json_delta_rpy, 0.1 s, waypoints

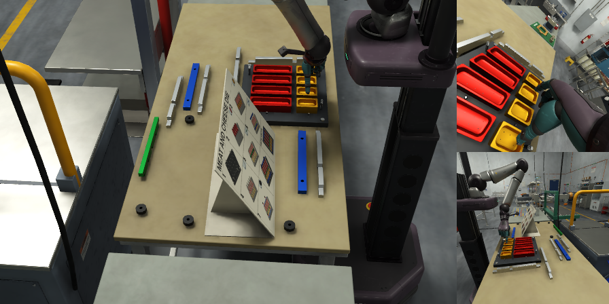R 244 -141 950, -1 0 -100, 0 -100 0, 72, tips 15 -12 123, 15 105 123, 6 44 75, -10 41 66, -21 39 59. Base. Camera 342 1354 2058, 9 -71 -70, -100 -9 -3

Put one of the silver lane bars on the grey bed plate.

{"arm": {"position": {"x": 6.9, "y": -7.6, "z": 0.8}, "rotation": {"roll": 0.4, "pitch": -0.4, "yaw": 0.0}, "grip": 0.70, "thumb": {"thumb_x": 0.0, "thumb_y": 4.0, "thumb_z": 1.0}, "index": {"index_x": -1.0, "index_y": -8.0, "index_z": 2.0}, "middle": {"middle_x": -0.1, "middle_y": -0.4, "middle_z": 0.1}, "ring": {"ring_x": -0.1, "ring_y": 0.2, "ring_z": -0.6}, "little": {"little_x": -0.5, "little_y": 0.3, "little_z": -0.1}}, "base": {"forward": 0.2, "left": 0.9, "turn_left": 0.0}}
